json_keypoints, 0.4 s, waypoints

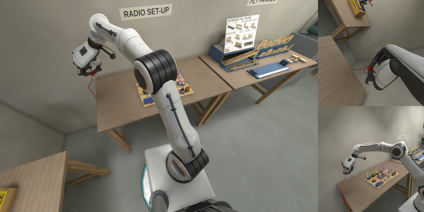R 665 410 286, 37 17 -91, -38 92 2, 2, tips 25 50 155, 26 83 156, 9 64 89, -14 61 79, -31 59 72. Base. Camera 13 140 714, 57 -15 -81, -25 -97 0
{"arm": {"points": [620.8, 389.9, 395.2, 669.5, 399.8, 285.4, 661.1, 420.3, 285.8], "thumb": [24.6, 49.9, 154.6], "index": [25.5, 82.8, 156.1], "middle": [9.4, 63.8, 89.3], "ring": [-14.2, 61.5, 79.4], "little": [-31.0, 59.0, 72.3]}, "base": [0.0, 0.0, 0.000]}

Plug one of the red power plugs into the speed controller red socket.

{"arm": {"points": [607.2, 246.2, 405.1, 650.5, 243.9, 292.7, 645.8, 263.3, 292.3], "thumb": [25.9, 58.0, 151.4], "index": [27.0, 75.7, 152.7], "middle": [9.5, 63.8, 89.3], "ring": [-14.4, 61.9, 79.0], "little": [-30.4, 58.9, 72.5]}, "base": [0.0, -0.1, 0.000]}
